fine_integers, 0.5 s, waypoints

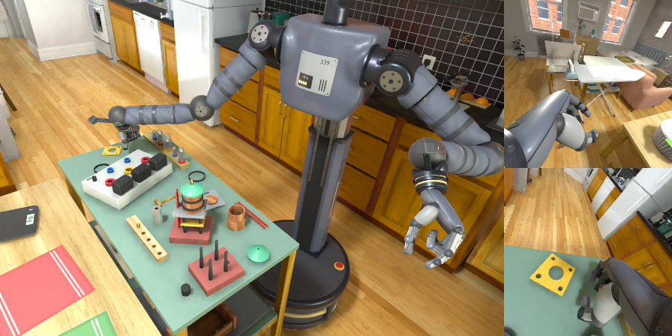R 373 -692 776, 0 0 -100, -72 -69 0, 15, tips 17 25 106, 17 68 108, 6 43 74, -10 41 66, -21 39 60. L 498 460 1056, 72 -15 -68, -21 -98 0, 15, tips 15 -26 124, 15 -68 125, 6 -44 74, -10 -40 66, -22 -40 60. Base. Camera 1061 444 1547, -67 -47 -57, -60 80 6
37263,-69216,77577,28862,-12327,-21,1534,1685,2549,10643,1705,6819,10793,610,4346,7425,-974,4054,6610,-2147,3935,5953,49847,46047,105578,27891,-2994,12165,1486,1513,-2598,12390,1546,-6812,12514,614,-4355,7442,-1013,-4008,6597,-2158,-3957,5966,0,0,0

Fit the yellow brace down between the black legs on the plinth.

37921,-70496,78868,31148,-3876,-73,1512,1680,2478,10641,1688,6828,10796,613,4373,7430,-1028,4042,6616,-2124,3933,5986,49849,46044,105587,27889,-2994,12163,1480,1518,-2577,12393,1529,-6808,12509,608,-4342,7512,-952,-4012,6576,-2138,-3955,5966,0,0,4
